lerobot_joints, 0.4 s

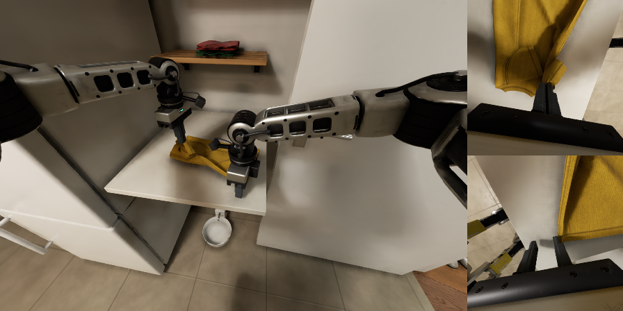R joints 98 14 -108 94 -83 74 3, 419 -10 886, 0 0 -100, 96 -27 0, 31. L joints 101 28 -103 65 -78 87 -70, 563 193 963, 0 0 -100, -96 27 0, 2. Torso joints 382. Base. Camera 125 2 1265, 76 2 -65, 3 -100 0
{"right_j1.pos": 98.1, "right_j2.pos": 14.4, "right_j3.pos": -107.6, "right_j4.pos": 94.4, "right_j5.pos": -83.0, "right_j6.pos": 73.9, "right_j7.pos": 3.2, "right_grip.pos": 28, "left_j1.pos": 100.8, "left_j2.pos": 28.2, "left_j3.pos": -102.8, "left_j4.pos": 65.4, "left_j5.pos": -78.2, "left_j6.pos": 87.1, "left_j7.pos": -69.9, "left_grip.pos": 2, "t1.pos": 382.2, "forward.pos": 0.0, "left.pos": 0.0, "turn_left.pos": 0.0}

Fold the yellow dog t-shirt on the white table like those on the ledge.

{"right_j1.pos": 99.9, "right_j2.pos": 14.2, "right_j3.pos": -106.0, "right_j4.pos": 94.1, "right_j5.pos": -81.1, "right_j6.pos": 75.9, "right_j7.pos": 2.9, "right_grip.pos": 31, "left_j1.pos": 100.8, "left_j2.pos": 28.2, "left_j3.pos": -102.8, "left_j4.pos": 65.3, "left_j5.pos": -78.2, "left_j6.pos": 87.1, "left_j7.pos": -69.9, "left_grip.pos": 0, "t1.pos": 382.2, "forward.pos": 0.0, "left.pos": 0.0, "turn_left.pos": 0.0}
